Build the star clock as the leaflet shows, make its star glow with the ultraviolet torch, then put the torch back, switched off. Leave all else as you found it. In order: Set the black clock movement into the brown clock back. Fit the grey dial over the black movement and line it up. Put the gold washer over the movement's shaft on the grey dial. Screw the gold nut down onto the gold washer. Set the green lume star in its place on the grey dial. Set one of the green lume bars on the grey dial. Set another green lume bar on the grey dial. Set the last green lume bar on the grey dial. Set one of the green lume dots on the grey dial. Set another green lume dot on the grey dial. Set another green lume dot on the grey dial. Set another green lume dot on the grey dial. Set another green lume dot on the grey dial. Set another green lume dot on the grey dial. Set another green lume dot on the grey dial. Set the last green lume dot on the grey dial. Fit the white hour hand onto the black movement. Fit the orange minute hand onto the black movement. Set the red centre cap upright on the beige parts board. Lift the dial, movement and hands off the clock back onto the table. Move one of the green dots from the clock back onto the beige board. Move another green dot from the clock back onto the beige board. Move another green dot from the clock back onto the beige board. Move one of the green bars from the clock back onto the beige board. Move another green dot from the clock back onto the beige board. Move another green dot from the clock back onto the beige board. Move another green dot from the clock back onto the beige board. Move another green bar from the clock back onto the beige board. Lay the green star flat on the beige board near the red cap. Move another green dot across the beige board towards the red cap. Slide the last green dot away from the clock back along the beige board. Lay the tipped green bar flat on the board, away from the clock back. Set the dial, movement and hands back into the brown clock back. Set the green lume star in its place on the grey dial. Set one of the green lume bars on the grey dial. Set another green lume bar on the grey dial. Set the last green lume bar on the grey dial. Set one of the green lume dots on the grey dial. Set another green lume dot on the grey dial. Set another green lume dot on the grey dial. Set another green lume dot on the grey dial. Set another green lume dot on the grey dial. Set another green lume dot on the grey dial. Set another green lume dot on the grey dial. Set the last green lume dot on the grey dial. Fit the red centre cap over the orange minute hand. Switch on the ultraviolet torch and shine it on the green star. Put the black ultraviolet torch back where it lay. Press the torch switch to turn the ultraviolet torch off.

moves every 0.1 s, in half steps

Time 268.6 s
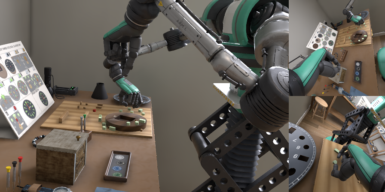C514 R496601579500600500593500463013t518528606i517566608m507544568r490541560l478541554e540525617 L492536446500600500559500419000t514459623i518448626m506456568r490458560l479460554e565532390

R501450449500516500500m499500506r500499505
R500452416498526499500m500499505r500499505l500500502
R501464392498534499500r500501503l500500502e485502486
R502476379498538499500r500500502e479508480
R501484376500540500500r500500501e478514475
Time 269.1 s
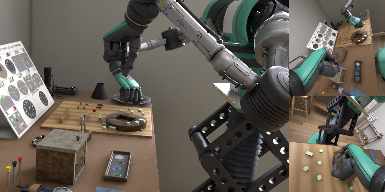C514 R496592554500600501580500440012t518528607i517566608m507543574r490540566l478540559e538524615 L492536446500600500559500419000t514459623i518448626m506456568r490458560l479460554e565532390

R501494376500540500500e478520470
R500498375497540501500e477522465
R501508376497540501500e476524462
R503514382497538501500
R502522409497530501500
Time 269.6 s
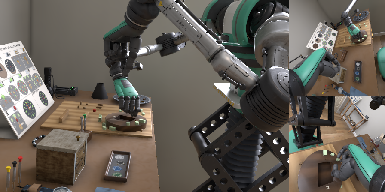C514 R497593523501600500555500416012t518528607i517566608m507543574r490540566l478540559e532530605 L492536446500600500559500419000t514459623i518448626m506456568r490458560l479460554e565532390

R500526443499522502500
R501520475499512502500
hold
R500502500
R500500500500500500500
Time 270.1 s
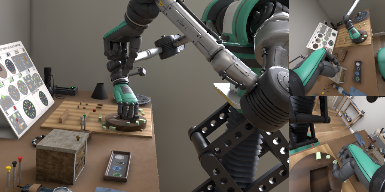C514 R496597518500600500548500412012t518528607i517566608m507543574r490540566l478540559e531533602 L492536446500600500559500419000t514459623i518448626m506456568r490458560l479460554e565532390

hold
hold
R500510500t500503500i500497500
R500520500t500505500i501495500
R500518500i501495500
